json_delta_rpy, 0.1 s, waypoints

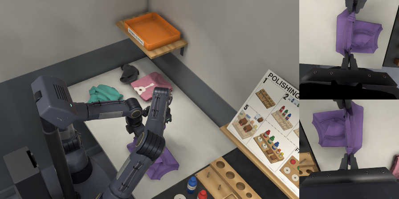R 492 32 157, 5 0 -100, 0 100 0, 7. L 358 33 157, 12 0 -99, -1 -100 0, 4. Base. Camera -160 -779 1404, 41 57 -72, 83 -56 3

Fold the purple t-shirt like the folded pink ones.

{"right": {"position": {"x": 0.0, "y": 2.0, "z": 0.0}, "rotation": {"roll": -0.4, "pitch": 0.0, "yaw": 0.0}, "grip": 0.05}, "left": {"position": {"x": 0.0, "y": 1.9, "z": -0.1}, "rotation": {"roll": -0.6, "pitch": 0.0, "yaw": 0.0}}, "base": {"forward": 0.1, "left": 1.4, "turn_left": 0.0}}
